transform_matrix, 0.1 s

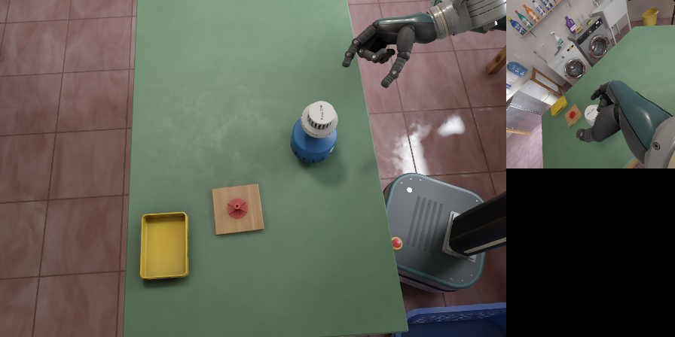R 483 63 269, 24 88 -42, 91 -35 -22, 48, tips 15 4 125, 15 89 125, 6 44 75, -10 40 66, -21 39 60. Base. Camera 530 547 915, 12 -33 -94, -94 -35 0
matrix: 0.336 0.910 0.242 0.483 0.327 -0.353 0.876 0.063 0.883 -0.215 -0.417 0.269; gripper: 0.048; thumb: 0.015 0.004 0.125; index: 0.015 0.089 0.125; middle: 0.006 0.044 0.075; ring: -0.010 0.040 0.066; little: -0.021 0.039 0.060
base: 0.000 0.000 0.000

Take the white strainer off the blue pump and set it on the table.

matrix: 0.395 0.859 0.326 0.490 0.382 -0.476 0.792 0.067 0.836 -0.188 -0.516 0.258; gripper: 0.047; index: 0.014 0.089 0.125; ring: -0.010 0.041 0.066; little: -0.020 0.039 0.060
